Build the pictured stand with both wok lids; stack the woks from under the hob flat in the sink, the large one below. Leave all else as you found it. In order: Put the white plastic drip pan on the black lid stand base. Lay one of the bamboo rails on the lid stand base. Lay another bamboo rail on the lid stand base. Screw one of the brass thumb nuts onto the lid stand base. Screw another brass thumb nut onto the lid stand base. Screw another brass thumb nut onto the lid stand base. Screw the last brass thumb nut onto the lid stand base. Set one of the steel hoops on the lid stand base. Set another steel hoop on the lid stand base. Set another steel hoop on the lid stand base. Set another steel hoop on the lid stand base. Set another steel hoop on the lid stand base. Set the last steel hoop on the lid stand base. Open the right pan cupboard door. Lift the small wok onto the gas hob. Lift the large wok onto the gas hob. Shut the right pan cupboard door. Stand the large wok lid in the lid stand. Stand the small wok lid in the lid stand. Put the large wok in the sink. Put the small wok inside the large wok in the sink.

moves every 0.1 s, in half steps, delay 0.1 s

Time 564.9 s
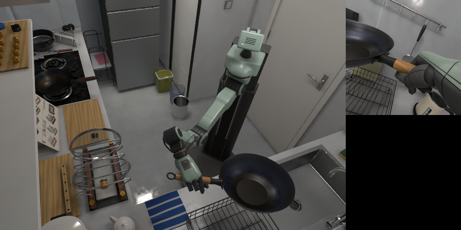C547 R550754376535590475527465410000t550580624i525573653m507534606r487541577e554773466

R594544508512476485500
R593542510512476483500
R594542508512476481500
R594542508510476481500
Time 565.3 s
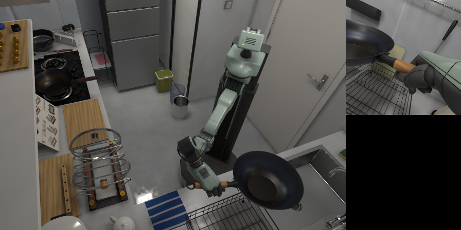C547 R571766378534593488543473414000t550580624i525574653m507534606r487541577e564780462

R594542508510476481500
R593544510508476481500
R593542512506476481500
R593542512506476481500
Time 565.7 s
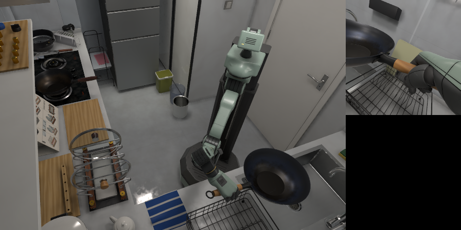C547 R592777380534594498558477422000t550580624i525574653m507534606r487541577e576787461

R593542512506476479500
R591542514506476479500
R593540516506474481500
R593540516506474483500
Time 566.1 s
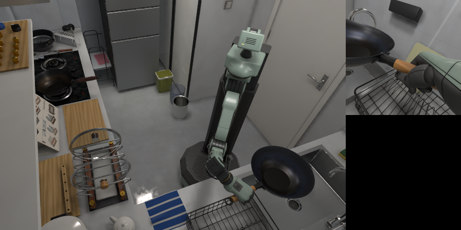C547 R613788383535594503571476434000t550580624i525574653m507534606r487541577e587795462

R595538518508474483500
R594536520508472483500
R594536522510472483500
R594534524510472485500t507521474
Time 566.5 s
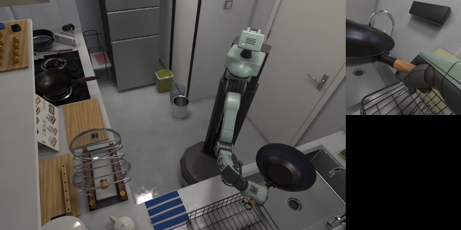C547 R634799387533594507584475451000t550580624i525574653m507534606r487541577e598801463

R594532526509472487500
R594526528509472487500
R591522530511476489500t506522474i500495499
R581518531515482490500
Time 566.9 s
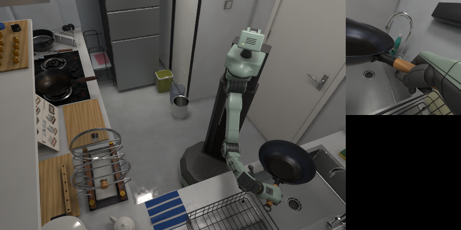C547 R655807393529595511592475471000t552581623i525574653m507534606r487541577e609804464

R573516528517486490500
R572518526517492492500
R572522524
R568522521519502490500
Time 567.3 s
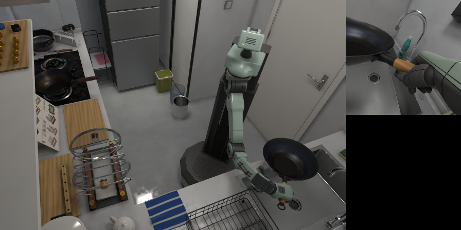C547 R672813398526596513595477480000t553581623i525574653m507534606r487541577e619807467

R564518519519508490500
R569518517519514490500
R579520516519518490500
R589522518519522488500
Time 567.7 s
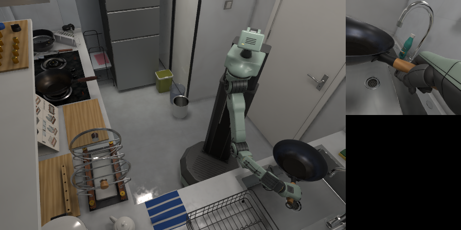C547 R687819402526596512594478473000t553581623i525574653m507534606r487541577e626811473

R597522518520528486500
R597520518520530484500
R595518518520532482500
R587514515518530482500
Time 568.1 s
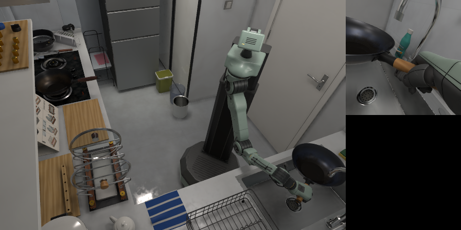C547 R709826406530595509586478454000t553581623i525574653m507534606r487541577e635817481

R573510514516524482500
R541500508514514481500
hold
hold
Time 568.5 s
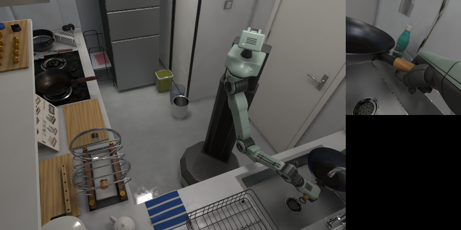C547 R722831408532595506578477441000t553581623i525574653m507534606r487541577e641819488

hold
R498488500518498484500
R500490502520498486500
R498502500
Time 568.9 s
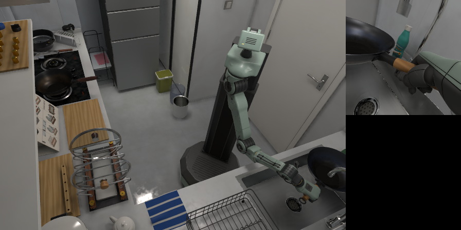C547 R721830408532595508578479442000t553581623i525574653m507534606r487541577e641819487

R496524498518498486500
R496542496517498488500
R498550496513496487500
R498558498
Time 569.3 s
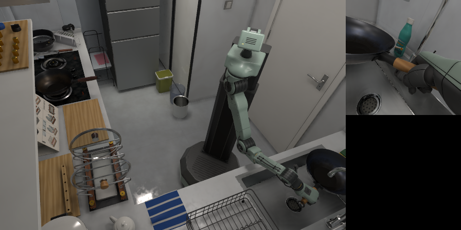C547 R721838407529595512580483442000t553582623i525574653m507534606r487541577e641818486

R496564502
R496566504514500483500
R498568504
R498566502512500483500
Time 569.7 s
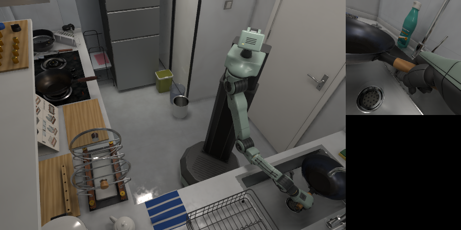C547 R721855407528595513580484443000t553581623i525574653m507534606r487541577e640820488

R498566502
R498568504
R498568504
R498562504
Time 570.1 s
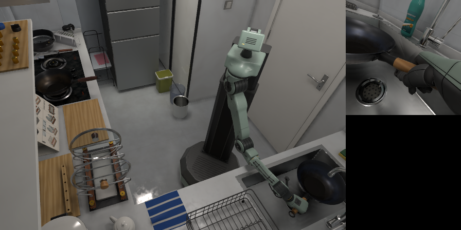C547 R721872407528595513581484443000t553582623i525574653m507534606r487541577e639821489

R498556504
R498536504
R498510504
hold
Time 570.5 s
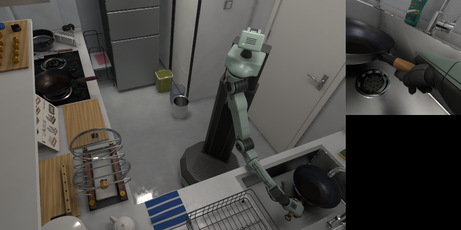C547 R721885406528595512581484443000t553581623i525574653m507534606r487541577e640820488

hold
hold
hold
hold
R493490505
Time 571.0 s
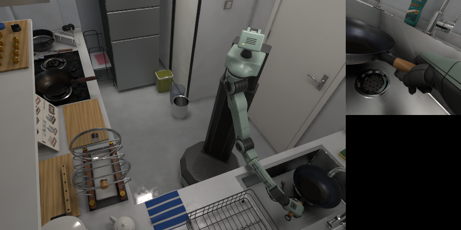C547 R721884406529595512580483443000t553581623i525574653m507534606r487541577e640820488

hold
hold
hold
R497504506510500483500
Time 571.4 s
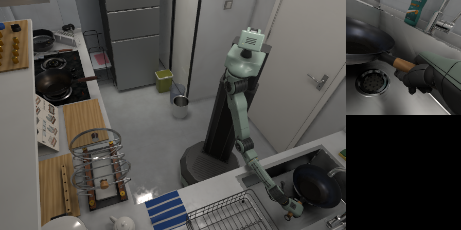C547 R721884407529595512580483443000t553581623i525574653m507534606r487541577e639820489

R495516508508498481500
R493520509
R495514506510500483500
R497508506
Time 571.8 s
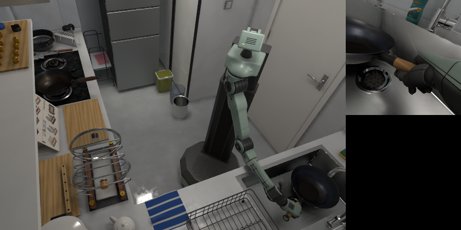C547 R720889407530595510581481444000t553582623i525574653m507534606r487541577e639821489

R497504506
hold
R498492504516500484500
R498490504516500486500
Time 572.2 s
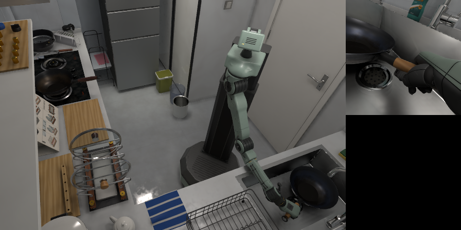C547 R720892407530595509580480444000t553582623i525574653m507534606r487541577e639820489

hold
hold
R499498506504500502500t504511487i500496499r500501498
Rt502506494i500499500r500500499
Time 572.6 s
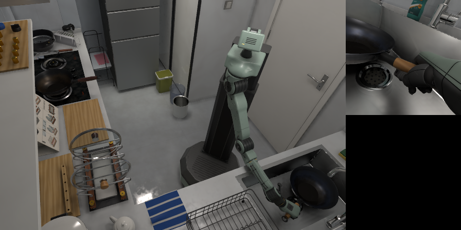C547 R720892407530595510580480444000t553582623i525574653m507534606r487541577e639820488

Rt498498502i500501500r500500499
R498498504t499498502i500501500m500501500r500501500
Ri500501500m500501501
Rt502499499i500501500m500502501
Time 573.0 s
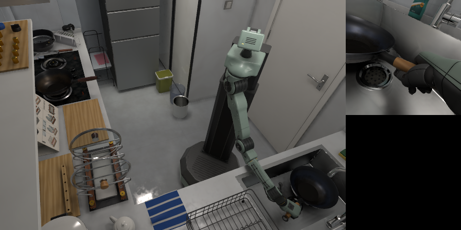C547 R720892407527596509581483444000t553580624i525576653m507534606r487540578e640820489

Rt492483512i500502499m500512518r500500519
Rt478457522i501506498m499528531r498523554
Rt475445522i502511498m499533530r498538559
Rt481463512i502513498m499538523r497543540
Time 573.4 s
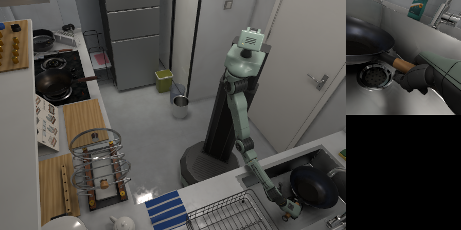C547 R720891408528595511581482444000t545563636i525578652m507546624r487541602e640820488

Rt487476503i501512499m499528510r499528514
Rt491481500i500511499m499519507r499521505
Rt494480500i500511500m500517504r500520503
Rt497482500i500511500m500517503r500519502
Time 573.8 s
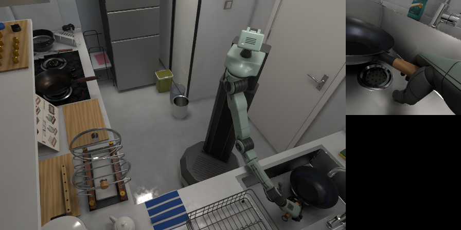C547 R720891408529595511581482444051t523520649i527593650m505586646r484586643e640820488

Rt498487500i500511500m500516501r500515501
Rt499488500i500511500m500515500r500513500
Rt500490500i500510500m500513500r500512500
Rt501492500i500510500m500512500r500510500
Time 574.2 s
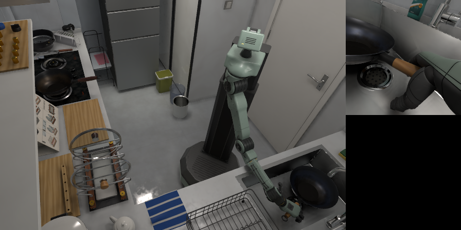C547 R720891408529595511581482444088t520499649i527608650m505606649r484609645e640820488

Rt500494499i500509500m500511500r500508500
Rt500494499m500511501r500507500
Ri500504500m500508500r500507500
Rr500506500
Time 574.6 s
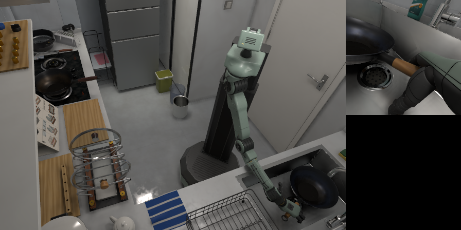C547 R720891408529595511581482444112t520490648i527620650m505621650r484620645e640820488

Ri500502500
Ri500503499
R500492502i500503499
R500464504
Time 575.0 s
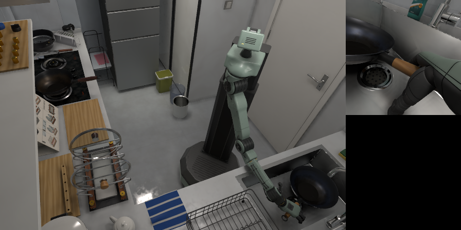C547 R720891408529595511581482444115t520487647i527623649m505625650r484626645e640820488

R501432508500500498500
R503408512
R504396515
R505390513
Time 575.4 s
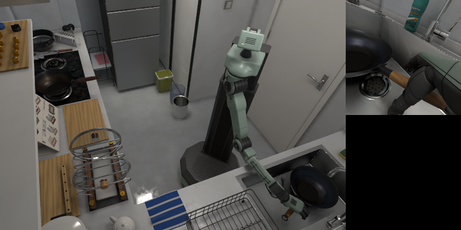C547 R720875410530595511580481443115t520487648i527625649m505625650r484626645e638823493

R497392512500500500500
R473402511496502498500
R446416514493506493500
R424428518491510491500
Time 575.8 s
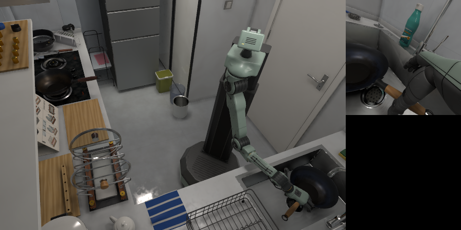C547 R717853412531595508579479443115t520487648i527625649m505625650r484626645e636825496

R411438521489514491500
R409442522487514493500
R409442524487514493500
R409442522489516493500
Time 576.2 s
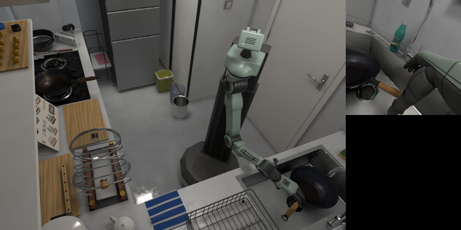C547 R698839416537593494571468437115t520487648i527625649m505625650r484626645e626832506

R409444522489518493500
R409444522489518493500
R407444522489518493500
R407444522489520493500
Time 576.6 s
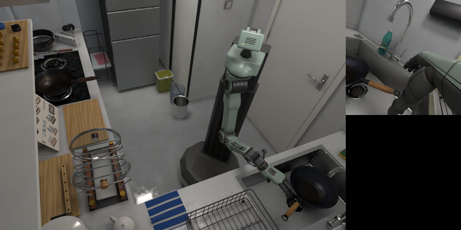C547 R678826421542589480559457432115t520487648i527625649m505625650r484626645e619836518

R407448522491520493500
R405452520493522493500
R402456518493524493500
R400464513495526491500
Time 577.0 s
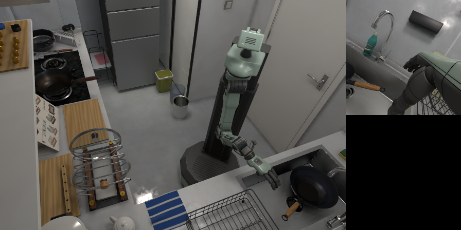C547 R657814425542584467545449427115t520487648i527625649m505625650r484626645e614838527

R398474509499528492500
R393484505503530490500
R392490498503532490500
R392496494503534492500
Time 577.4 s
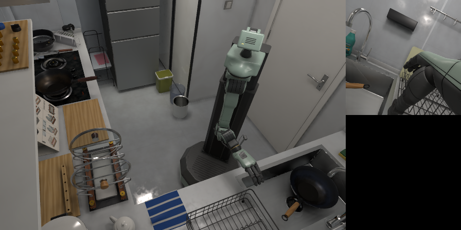C547 R634809426541581458524446420115t520487648i527625649m505625650r484626645e612838534

R390502492505536492500
R392504490505536494500
R395504489504538496500
R397506489506538499500
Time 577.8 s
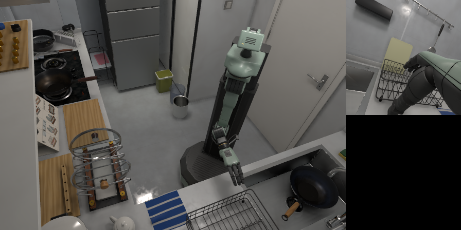C547 R610808424533580450499447415115t520487648i527625649m505625650r484626645e612838536

R399506489506538499500
R399506489504540498500
R399506489504540500500
R397506489506538501500
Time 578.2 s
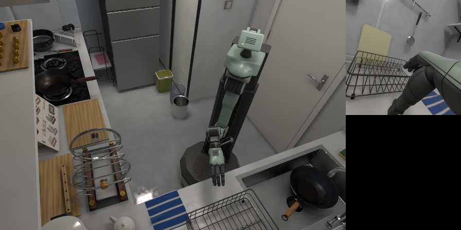C547 R588810422520581445473451417115t520487648i527625649m505625650r484626645e610838534

R397504489506538501500
R397506489506540501500
R397506489506540501500
R395506489506538499500
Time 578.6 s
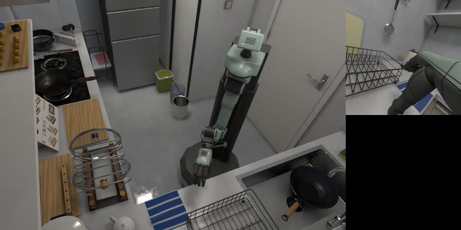C547 R565811420505584446450455426115t520487648i527625649m505625650r484626645e606838529

R393506488506538499500
R393506488506540499500
R392506490504540500500
R392504490504538500500
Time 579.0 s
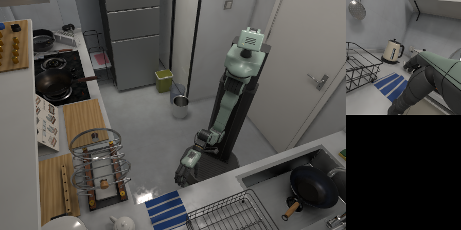C547 R541812417492586450430459441115t520487648i527625649m505625650r484626645e600836520

R397504489504536498500
R407504490504534498500
R426504492504528500500
R460502496
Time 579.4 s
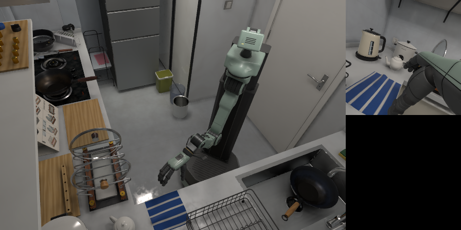C547 R520813416482588456417462460115t520487648i527625649m505625650r484626645e592832511

R488500499
hold
hold
hold
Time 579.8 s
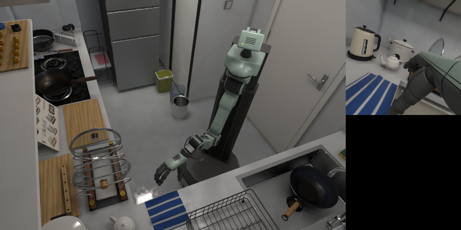C547 R517813416479588457416462463115t520487648i527625649m505625650r484626645e590831509

hold
R500502498
R501504494
hold
hold
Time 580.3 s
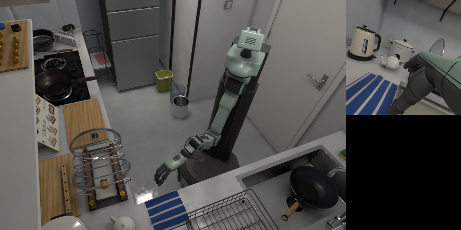C547 R517814415479588457416462462115t520487648i527625649m505625650r484626645e591831509

hold
B499500498
B496500491
B491500481
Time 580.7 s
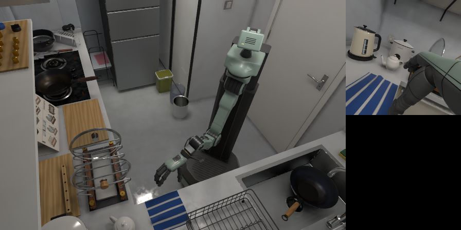C547 R517814415479588457415462463115t520487648i527625649m505625650r484626645e591831509

B485500471
R498498504 B480501463
R500498504500502500500 B477501457
B474501454
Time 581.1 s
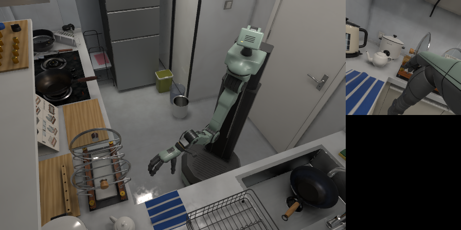C547 R504814433475588460412462472115t520487648i527625649m505625650r484626645e588831518

R500500500 B473501452
B473501450
B474500451
B475500455
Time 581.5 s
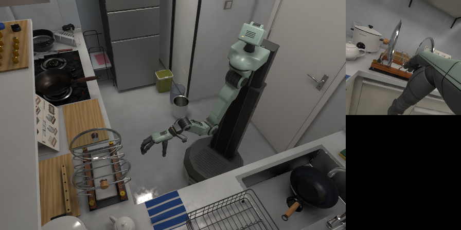C547 R491814466468588465408462489115t520487648i527625649m505625650r484626645e588831535

B478500459
B483500466
R500500498 B488499476
B493499486
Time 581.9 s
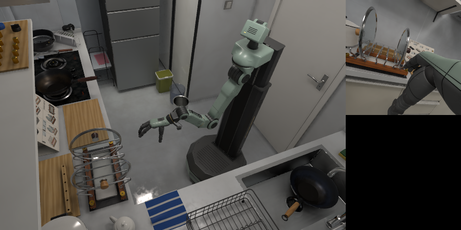C547 R485813493463588470408462501115t520487648i527625649m505625650r484626645e591831548

R501502494 B500499492
B508499491
B516499482
R496504500 B525498471
